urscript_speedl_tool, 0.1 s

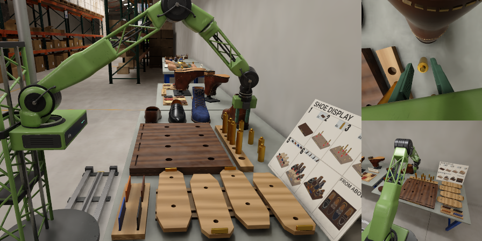R 318 405 1329, -1 98 21, 100 0 7, 40. Base. Camera 467, 0 29 96, 100 -1 0

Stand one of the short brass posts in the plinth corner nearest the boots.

speedl(in_tool([-0.018, -0.002, 0.071, 0.00, 0.00, 0.00]), a=5)
rq_move(157)
set_base([0.000, 0.000, 0.00])
